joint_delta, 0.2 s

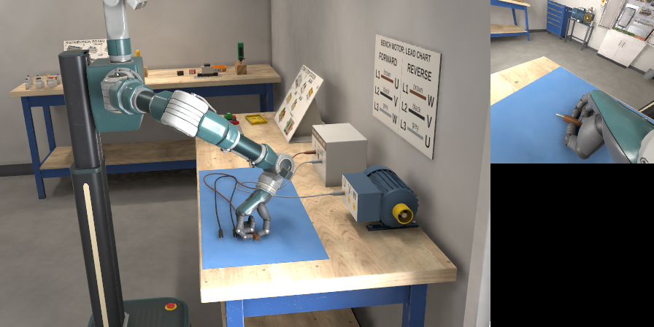R joints 92 57 -128 83 -94 95 19, 424 -469 817, 8 -35 -94, -97 -24 1, 2, tips 18 34 106, 18 59 107, 7 43 74, -10 40 66, -21 39 60. Torso joints 684. Base. Camera 300 -1788 1502, 8 94 -33, 99 -9 -4

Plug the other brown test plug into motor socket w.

R498499499499500498500498t501513494i502487493m500500497r500500497l500500497 B500500500
